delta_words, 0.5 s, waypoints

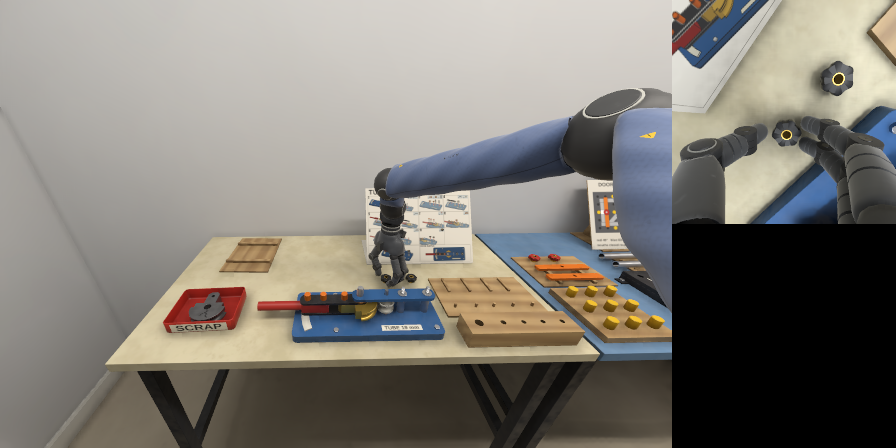R 173 559 713, 0 100 0, 61 0 -79, 42, tips 0 -33 176, 15 31 178, -15 31 178. Base. Camera 585, 0 45 90, 100 0 0

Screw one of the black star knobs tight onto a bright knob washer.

R down 1 away 1 close 14t500508500i500494500m500493500 B500500500
